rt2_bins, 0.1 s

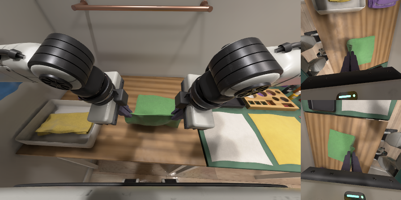R 344 -92 953, 29 12 -95, -96 5 -28, 6. L 354 84 953, 27 -15 -95, 96 -5 28, 3. Base. Head 0 50. Camera 147 0 1279, 64 0 -77, 0 -100 0

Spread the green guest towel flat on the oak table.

0 124 129 122 128 132 128 240 124 128 122 127 132 128 254 128 128 128 128 128
